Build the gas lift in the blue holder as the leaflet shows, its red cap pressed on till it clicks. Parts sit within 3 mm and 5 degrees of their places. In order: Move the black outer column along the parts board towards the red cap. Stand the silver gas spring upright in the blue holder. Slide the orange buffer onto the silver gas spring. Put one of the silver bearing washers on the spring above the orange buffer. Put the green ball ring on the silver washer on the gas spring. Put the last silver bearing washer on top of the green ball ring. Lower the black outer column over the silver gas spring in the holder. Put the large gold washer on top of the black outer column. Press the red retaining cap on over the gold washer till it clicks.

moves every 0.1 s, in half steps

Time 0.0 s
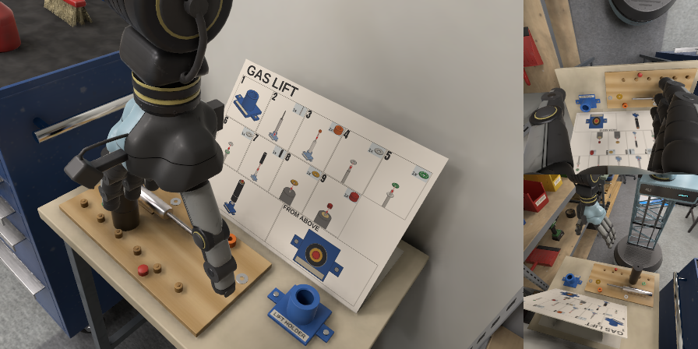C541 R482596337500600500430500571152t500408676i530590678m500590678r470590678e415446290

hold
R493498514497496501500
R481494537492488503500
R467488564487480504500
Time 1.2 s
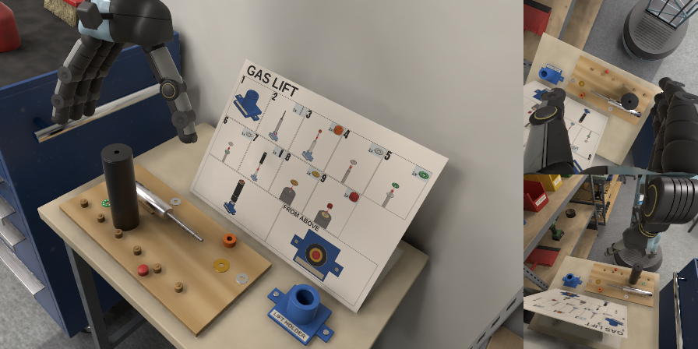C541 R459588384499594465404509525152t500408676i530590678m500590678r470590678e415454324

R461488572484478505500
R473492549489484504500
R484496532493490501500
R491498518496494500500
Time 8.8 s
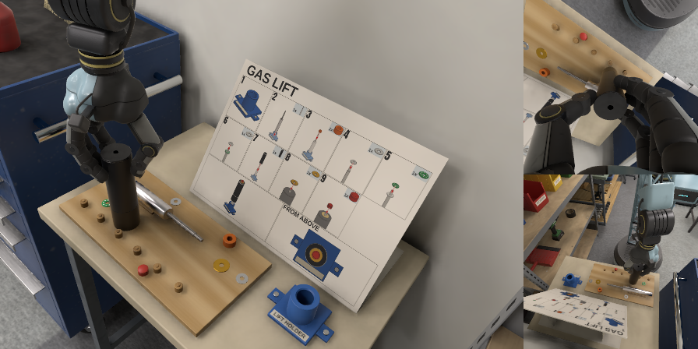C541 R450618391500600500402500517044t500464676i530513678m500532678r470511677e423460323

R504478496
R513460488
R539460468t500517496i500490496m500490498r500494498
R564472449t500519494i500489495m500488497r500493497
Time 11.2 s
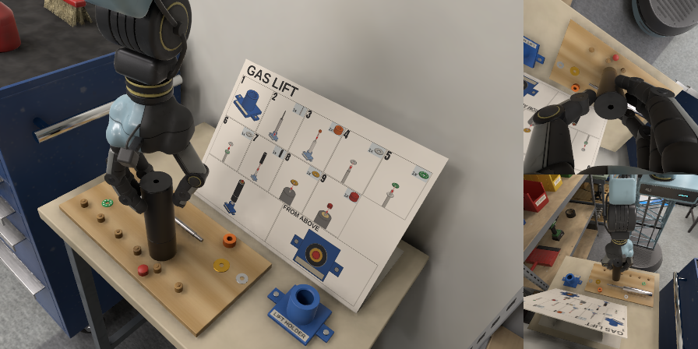C541 R470618375500600500402500517050t500462675i530516678m500535678r470513677e430462310

Rt500486500i500515498m500511500r500519499
Rt500484500i500521500m500511500r500525500
Rt500492500i500519501m500506500r500521501
Rt500498500i500513501r500513501
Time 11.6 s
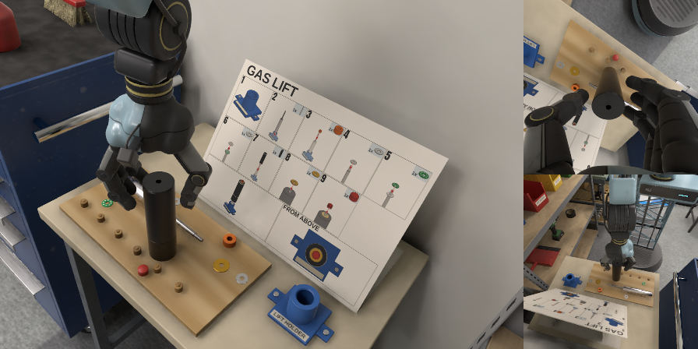C541 R470618375500600500402500517076t500448676i530537678m500547678r470537678e430462310

R500490500t500503500m500499500
R500468500t500504500m500498500
R503446508500496500500t500502500i500496500m500497500r500497500
R509432531500488500500t500505500i500495500m500494500r500495500
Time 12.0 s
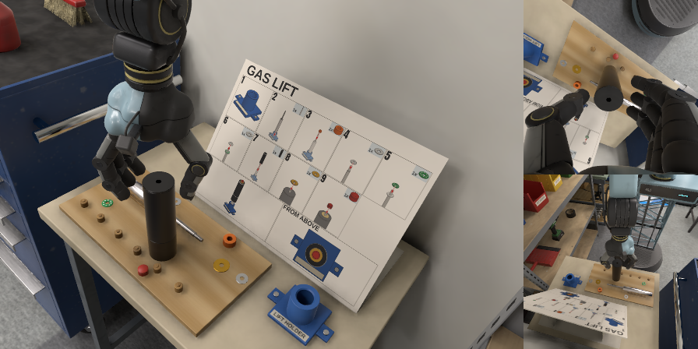C541 R470612376500600500401500516072t500450676i530542678m500546678r470542678e428459308

R514432556500480500500t500508500i500495500m500492500
R518442579500474500500t500511500i500495500m500489500r500495500e511512510
R517452587500470500500t500512500i500495500m500495500r500495500e519524521
R509456581500466500500t500505500i500495500m500495500r500495500e512520524
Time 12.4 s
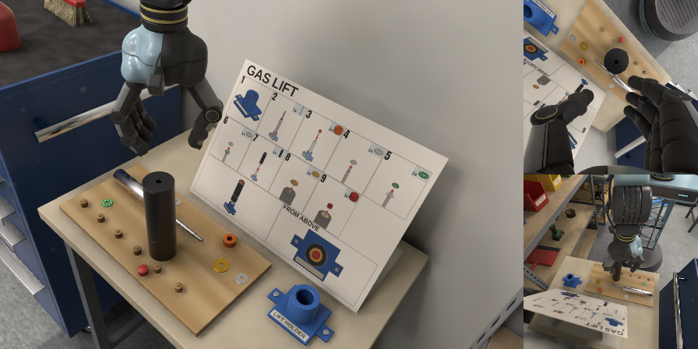C541 R473599391500600500400500498054t500459676i530536678m500536678r470536678e429460310

R488456563500464500500t500505500m500496500e501506516
R460456534502464501500t500502500m500498500r500499500e487486500
R446478509502466501500t500509498i500496499m500495499r500496499e482480491
R453518499501466498500t500502500i500499500m500499500r500499500e498496495
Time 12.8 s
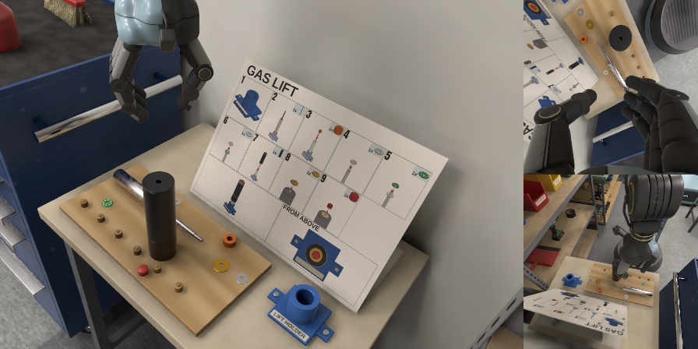C541 R467591399500600500404500471046t500464676i530532678m500533678r470533678e427459311

R466558501500464500500i500501500r500501500e520520505
R481586502500464500500i500501500r500501500e536540514
R489596504500466500500i500501500r500501500e541550521
R493600505502468501500
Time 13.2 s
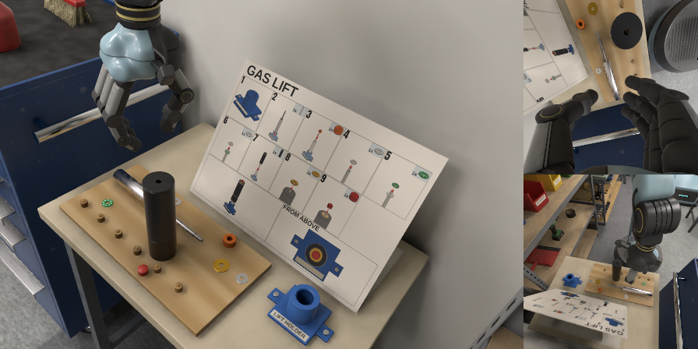C541 R462607400500600500415500447044t500465676i530532678m500532678r470532678e433466314

R495602506502470501500
R497602505500470500500
R497594505501472498500
R496578507501476498500
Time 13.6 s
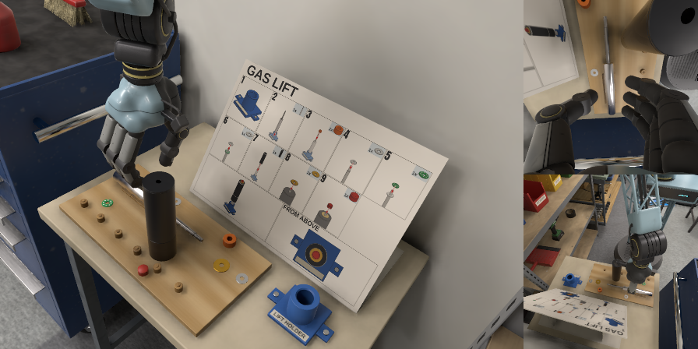C541 R461629401500600500430500429044t500465676i530532678m500532678r470532678e442480320

R496558503501484498500
R500538500501492498500
R498524499
R500512500
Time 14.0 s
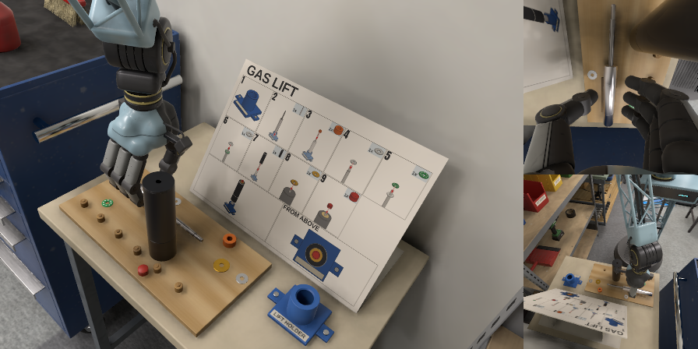C541 R461639402500600500436500423044t500465676i530532678m500532678r470532678e445486323

R500506500500500500500
hold
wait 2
R500500500
R500506500
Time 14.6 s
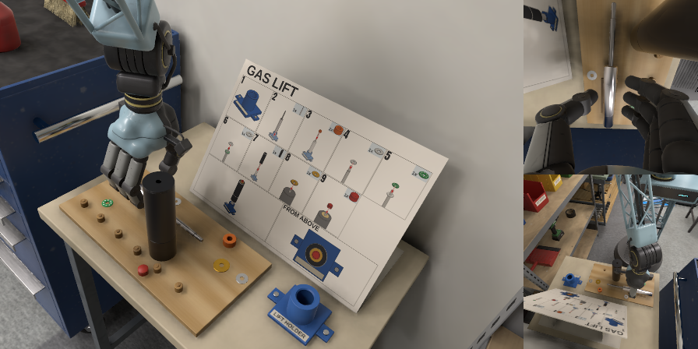C541 R461640402500600500436500423044t500465676i530532678m500532678r470532678e445487324

R498510499
R498512499500498500500
R498510499
R500510500
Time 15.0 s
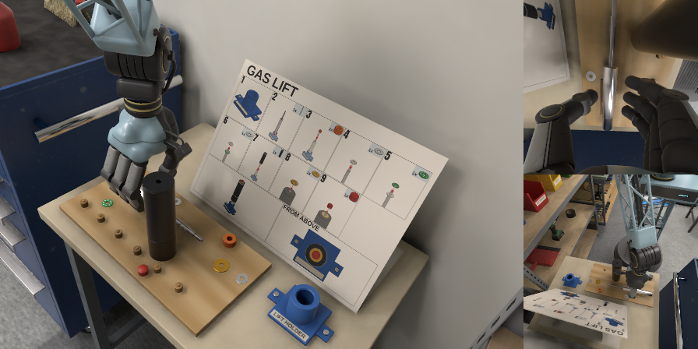C541 R460642402500600500437500423044t500465676i530532678m500532678r470532678e446488325

R500512500
R499512502
R499510502
R500510500
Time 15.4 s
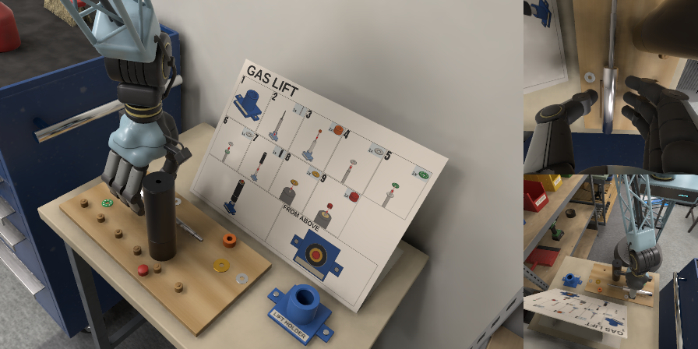C541 R460645402500600500436500423044t500465676i530532678m500532678r470532678e446490326

R500510500
R500510500
R500512500
R500510500
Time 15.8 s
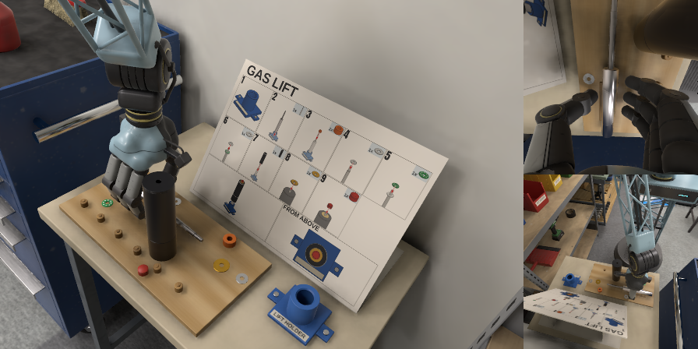C541 R460647402500600500436500423044t500465676i530532678m500532678r470532678e447491327

R500508500
R500506500
R500506500
R500506500
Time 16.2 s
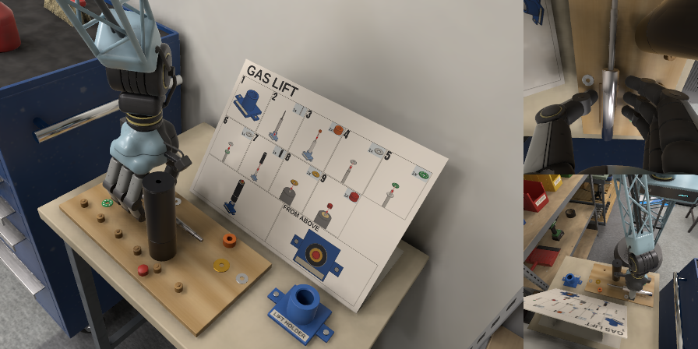C541 R460649402500600500437500423044t500465676i530532678m500532678r470532678e447492327

R498506499
R500504500
R500504500
R500504500
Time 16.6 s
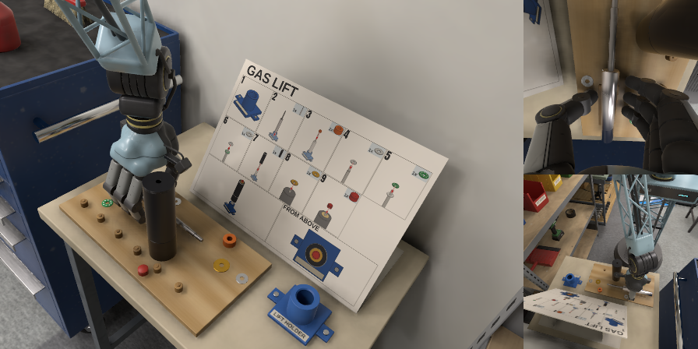C541 R460650402500600500437500423044t500465676i530532678m500532678r470532678e447493328

R500506500
R500500500
hold
hold
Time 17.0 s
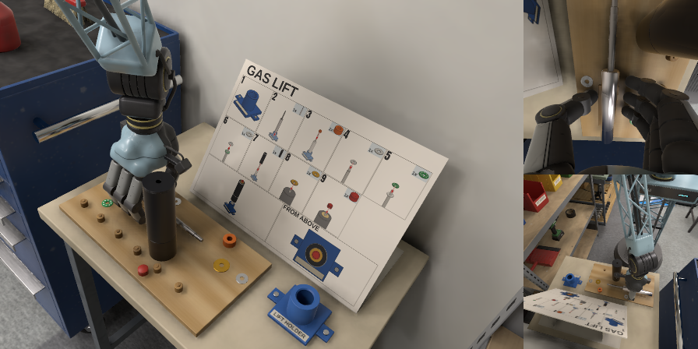C541 R460650402500600500437500423044t500465676i530532678m500532678r470532678e447493328

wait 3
R500498500t500501500i500499500m500499500r500499500
Rt500504500i500496500m500495500r500496500
R500498500t500505500i500495500
Ri500495500m500495500r500496500
Rt500505500i500495500m500495500r500496500
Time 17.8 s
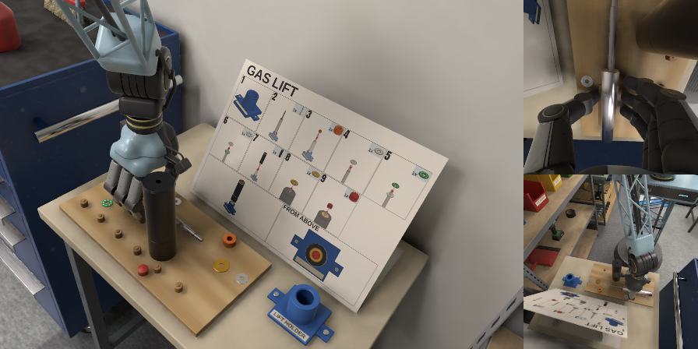C541 R460650402500600500437500423035t500469676i530528678m500528678r470529678e447493328

Rt500505500i500495500m500495500r500496500
Ri500495500m500495500r500496500
Rt500499500i500495500m500495500r500496500
Rt500499500i500495500m500495500r500496500
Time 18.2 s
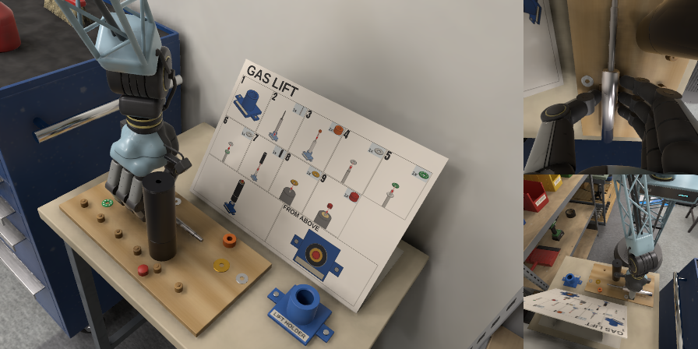C541 R460650402500600500437500423027t500472676i530522678m500522678r470524678e447493328

Ri500495500m500495500r500496500
Ri500495500m500495500r500496500
Ri500501500m500500499r500496500
Ri500501500r500496501
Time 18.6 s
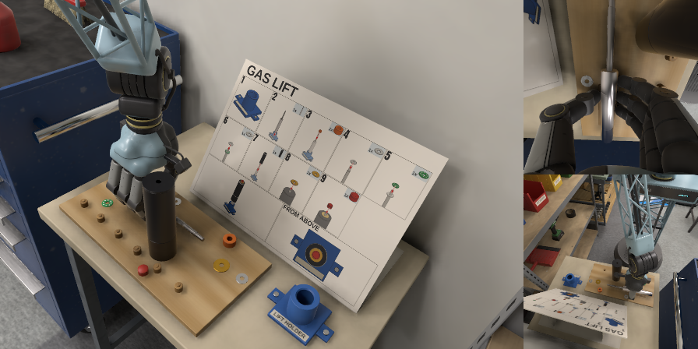C541 R460650402500600500436500423025t500471676i530519678m500519679r470520678e447493328

Rr500496501
Rt500505499i500496499m500496499r500498499
Rt500514495i500491497m500491498r500494497
Rt500523491i500487495m500487496r500490494
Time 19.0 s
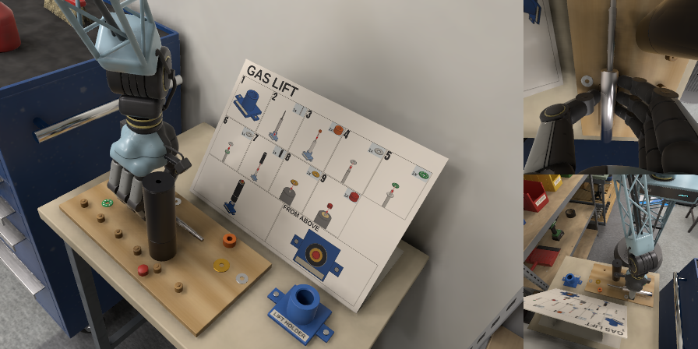C541 R460650402500600500437500423024t500472676i530519678m500518677r470518678e447493328

Rt500525490i500487495m500487496r500488495
hold
R500498500t500523491
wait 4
R500496500
hold
hold
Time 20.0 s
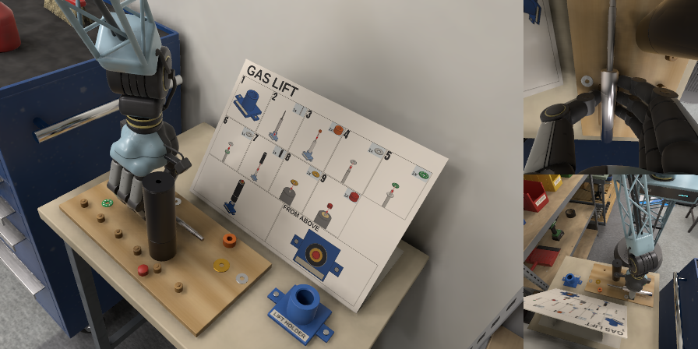C541 R460650402500600500437500423022t500473675i530518678m500518678r470518678e447493328

hold
R500472500
R501444498500498496500
R506416492495494484500
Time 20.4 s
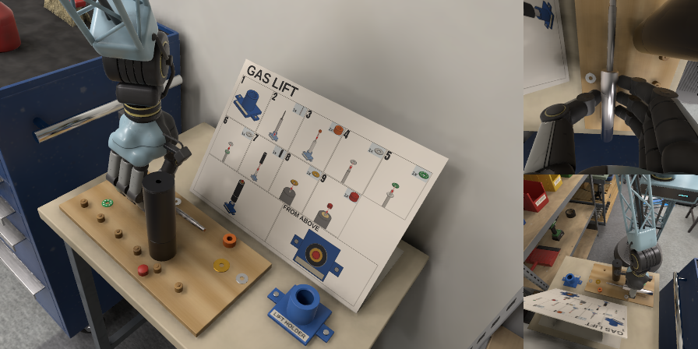C541 R461642401503600499437502422022t500473675i530518678m500518678r470518678e445488326

R510400489490490475500
R512392490489488468500m500486495
R514394485489486465500
R518400482488486467500
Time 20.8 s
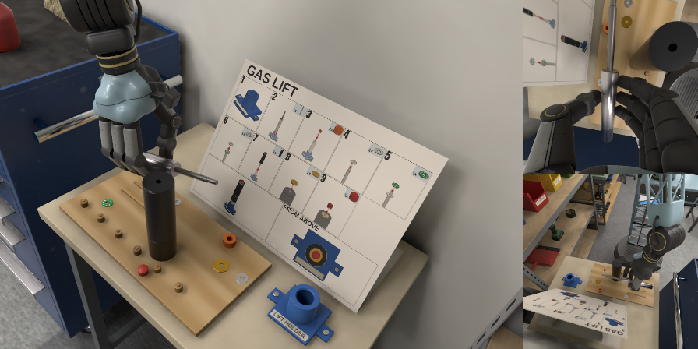C541 R464620398527596493447509416022t500473675i530518678m500518678r470518678e428468330

R522408480488488467500
R529420474489488465500e434448507
R535432471487488464500
R545444464489488465500
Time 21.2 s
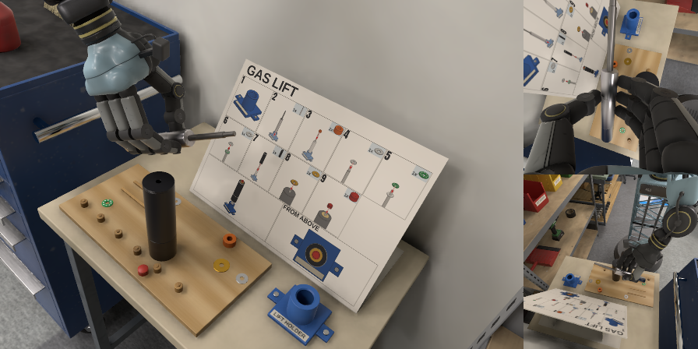C541 R472603393552585489457514411022t500473675i530518678m500518678r470518678e413456331

R553456457489488465500
R560468452489488465500
R567478447487488464500e495502509
R573490440487488464500e512512508
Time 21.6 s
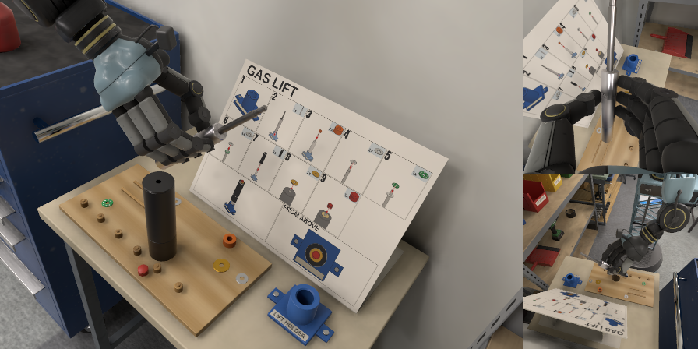C541 R486596382573568488470515406022t500473675i530518678m500518678r470518678e408453333

R579498437489488465500e524522510
R580502435489488465500e533530510
R583504434489486465500e543536508
R583508432489486465500e552546508
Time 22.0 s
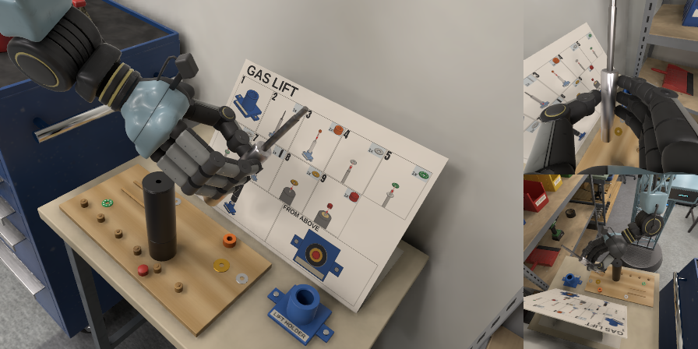C541 R504596369588546491483513402022t500473675i530518678m500518678r470518678e414458334

R583510434489488465500e557554507
R580516435489488465500e563566509
R577522436489488463500e569576510
R572534442489486463500e573592515
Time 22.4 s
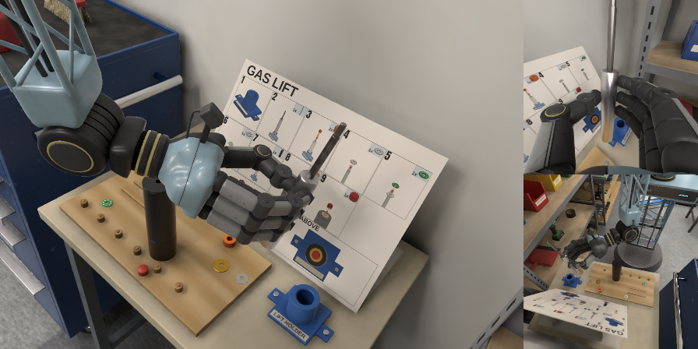C541 R521599355598522497495507400022t500473675i530518678m500518678r470518678e427471336

R565546448489488465500e574606517
R550552458490490470500e565606517
R536554469494492477500e554598516
R521544481496494485500e537574512
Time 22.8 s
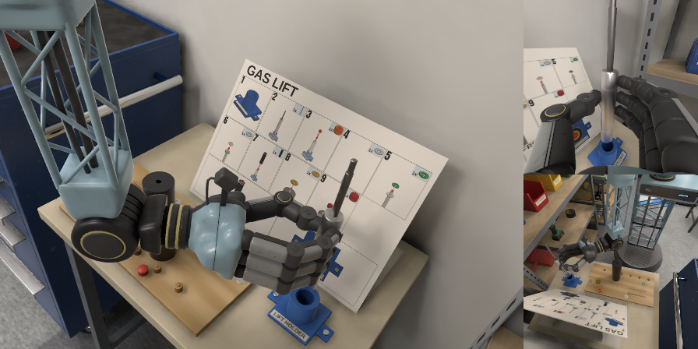C541 R531610348600503503503501400022t500473675i530518678m500518678r470518678e441492339

R510532489497496492500e521548506
R503516495
R499508497t500522492i500488496m500485494r500488495
R500502500
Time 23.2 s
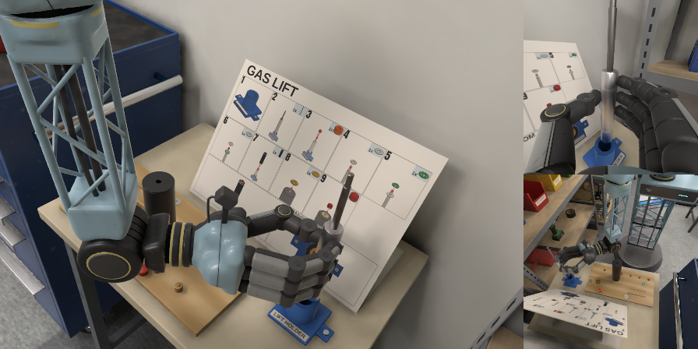C541 R531613347600500504504500400021t500473675i530518678m500518678r470518677e444499340

hold
hold
Rt500523491i500487495m500487495r500489496
R497502501
R495506502
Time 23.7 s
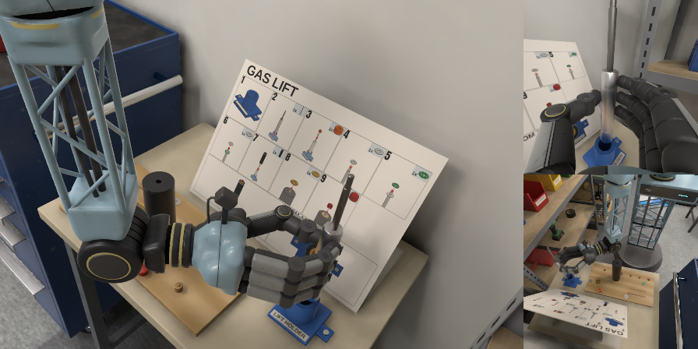C541 R531614347600500504504500400021t500473675i530518678m500518678r470518677e444499341

R494508504499500502500
R493506505
R496506504
R497510501
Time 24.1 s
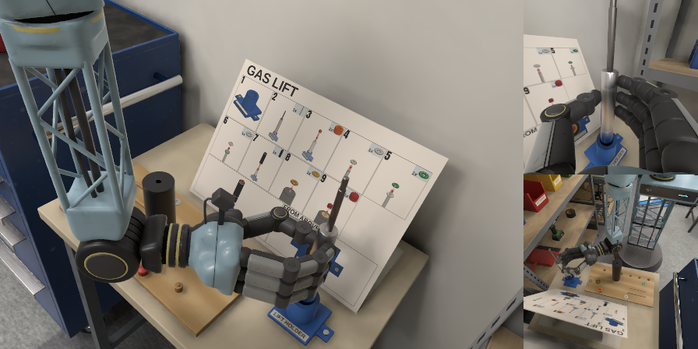C541 R530616348600501504504500400021t500473675i530518678m500518678r470518677e444501342

R500510500
R500508500
R500508500
R500510500
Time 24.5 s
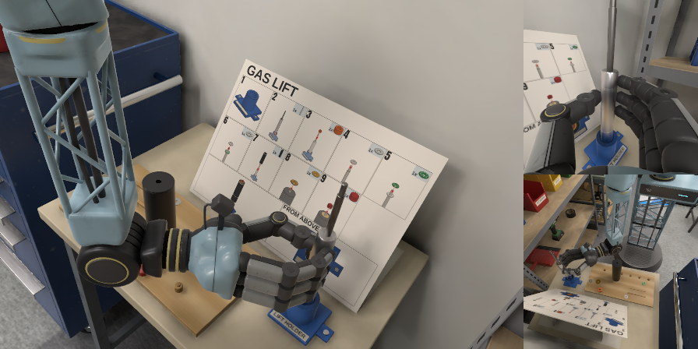C541 R530619348600501504504500400021t500473675i530518678m500518678r470518677e445503342

R500510500
R500510500
R500510500
R500510500
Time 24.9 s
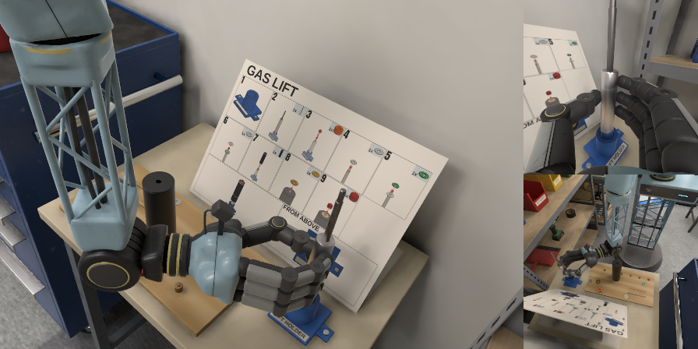C541 R530621348600501504504500400021t500473675i530518678m500518678r470518677e445505343

R500508500
R500508500
R500510500
R500510500
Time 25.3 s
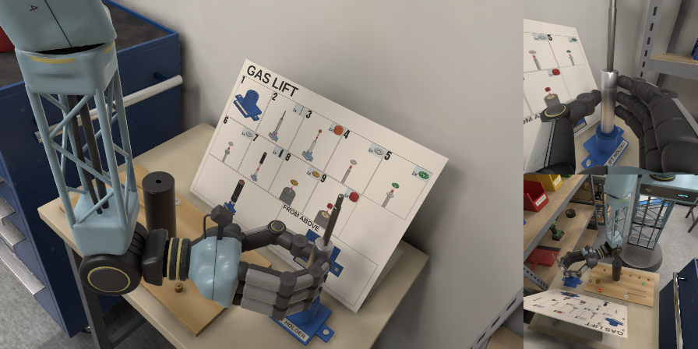C541 R530624348600501504504500400021t500473675i530518678m500518678r470518677e446508344

R500510500
R501510498
R500510500
R500508500
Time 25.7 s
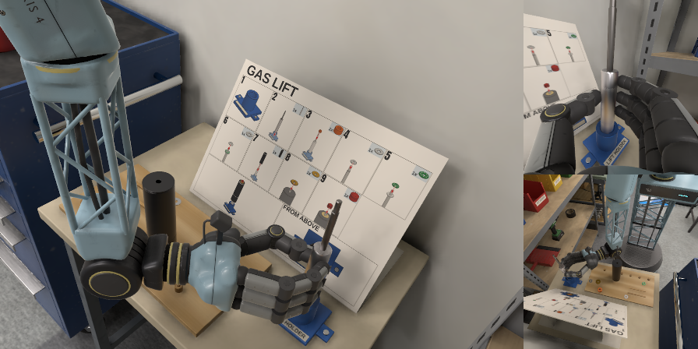C541 R530626348600501504504500400021t500473675i530518678m500518678r470518677e446510344

R500510500
R500510500
R501510498
R501508498
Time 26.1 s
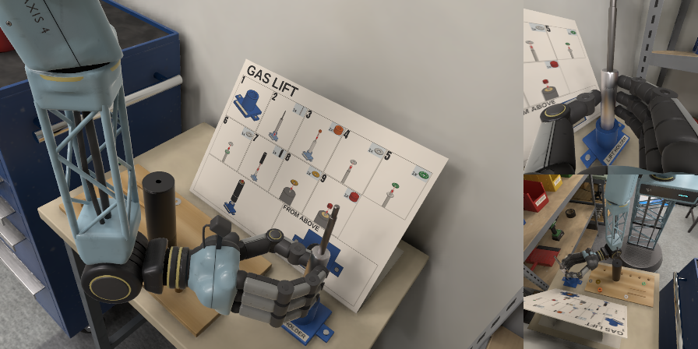C541 R530628348600501504504500400021t500473675i530518678m500518678r470518677e447512345

R501506498
R500498500
hold
hold
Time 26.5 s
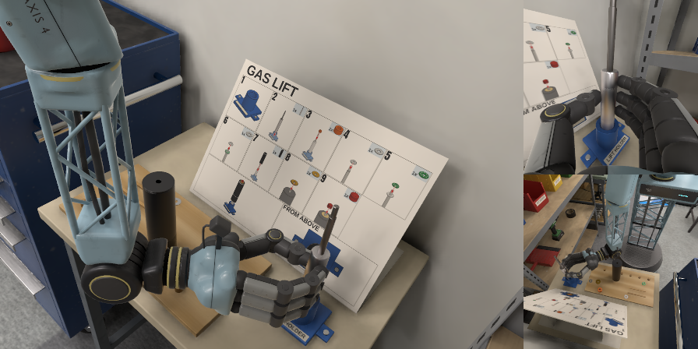C541 R530628348600501504504500400021t500473675i530518678m500518678r470518677e447513345

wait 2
R500500500t500515495i500492497m500492497r500493498
Rt500504499i500498499m500498499r500498499
Rt500499500i500501500m500501500r500501500
hold
Rt500499500i500501500r500501500
Rt500499500m500501500
Rt500497500i500504500m500504500r500504500
Rt500491500i500510500m500511500r500510500
Rt500490500i500512500m500512500r500511500
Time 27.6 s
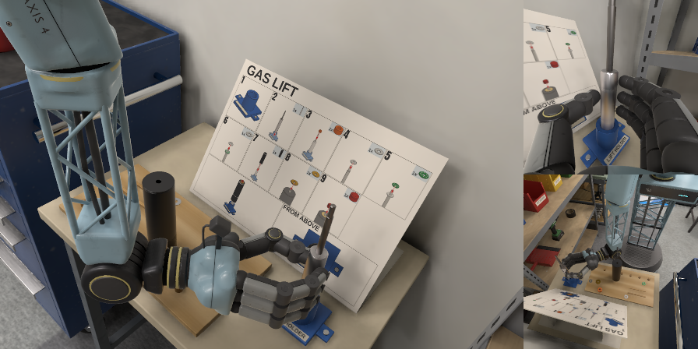C541 R530628348600501504504500400032t500468675i530523678m500523678r470523678e447513345

Rt500493500r500509500
Rt500498500
Rt500501500
R492498498t500503500
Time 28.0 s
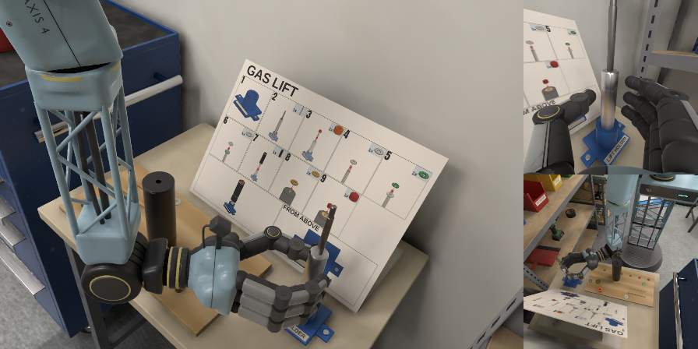C541 R530628348600501504504500400047t500462675i530532678m500532678r470532678e447513345

R465492498
R443486498e489482508
R445484499e490482506
R461488498e494490504
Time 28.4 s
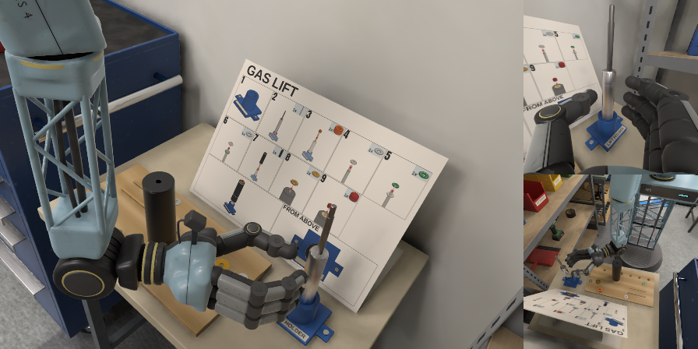C541 R520626348600501504504500400045t500464675i530533678m500533678r470532678e445509347

R482494500e496496503
hold
hold
hold
Rt500500501i500502501m500501501r500502501
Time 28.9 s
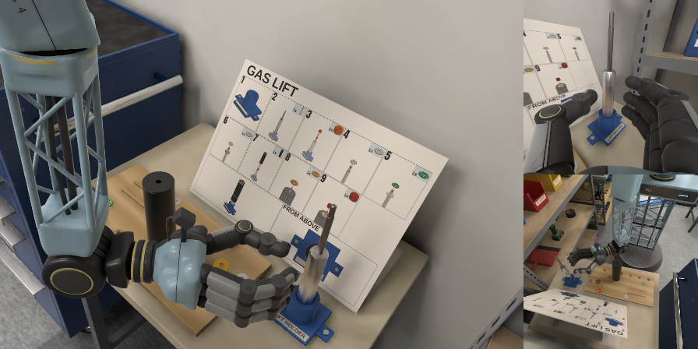C541 R518625348600501504504500400045t500465675i530533678m500533678r470532678e444509347

Rt500489504i500515502m500511503r500518504
Rt500470506i500542504m500531505r500547503
Rt500456503i500574489m500545502r500567493
Rt500454497i500568482m500544497r500572477
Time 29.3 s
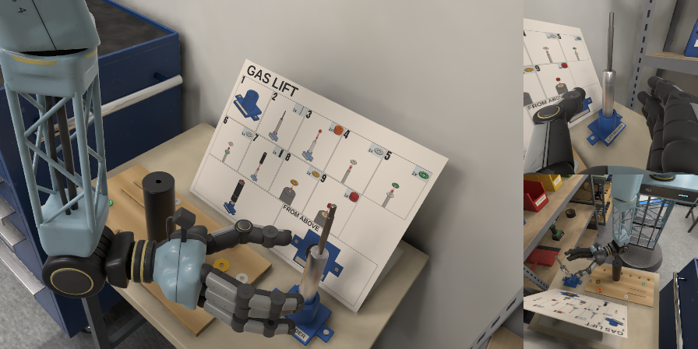C541 R518625348600501504504500400111t500434682i530587679m500568683r470586679e444509347

Rt500468495i500543482m500531494r500549476
Rt500483496i500518489m500516496
Rt500490497i500512491r500510491
Ri500510492
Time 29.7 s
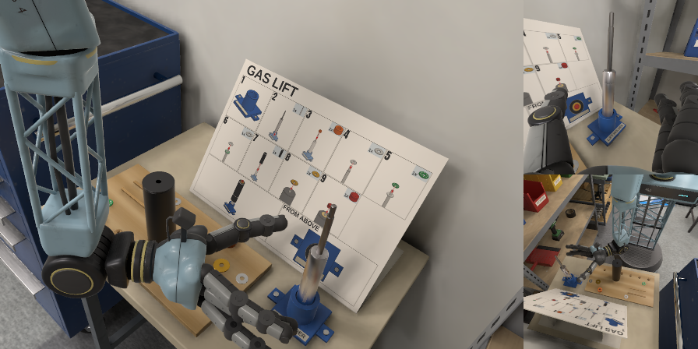C541 R518625348600501504504500400152t500411677i530616663m500591678r470622659e444509347

R497494501t500499499i500508493m500497500
R492480503500502504500t500505500m500493500
R489462504502502510500t500509500m500491500r500501500
R490442506504504515500t500510499m500490499e459410493
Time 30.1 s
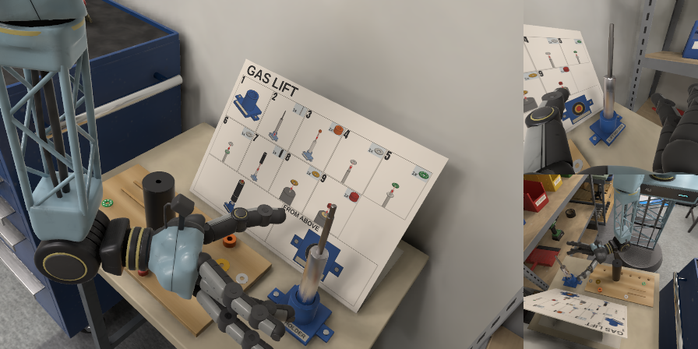C541 R517619348600506503503501400144t500415677i530624657m500582679r470625656e442502346

R494428508504506518500t500510499m500490499
R495422511505506521500t500509499m500489499
R494422508505506521500t500507500m500490500
R491424504505506521500t500506500m500489500e442390451
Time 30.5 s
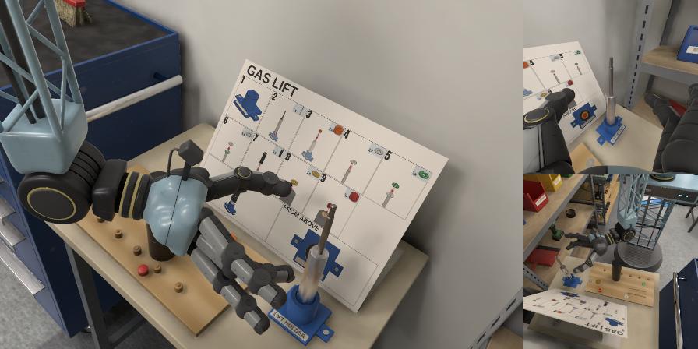C541 R516605349598518499499505400123t500424676i530624656m500571678r470625657e430479341

R485426504506506523500t500506500m500489501e438394446
R474432494505508525500t500507499m500488500e431398445
R461440489505508525500t500508499m500488500
R449454481507508526500t500508500m500488500
